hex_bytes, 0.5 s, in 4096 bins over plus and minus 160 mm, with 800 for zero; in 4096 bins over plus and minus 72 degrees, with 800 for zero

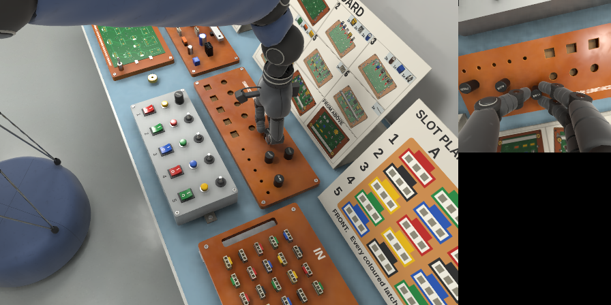R 100 736 559, 0 100 1, -16 -1 99, 13, tips 0 -19 177, 15 16 178, -15 17 179. Base. Camera 779, 1 83 56, 100 -1 0

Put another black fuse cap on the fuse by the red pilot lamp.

800800800800800800FFF8008277EF8007F97FA8007F57F3800800800
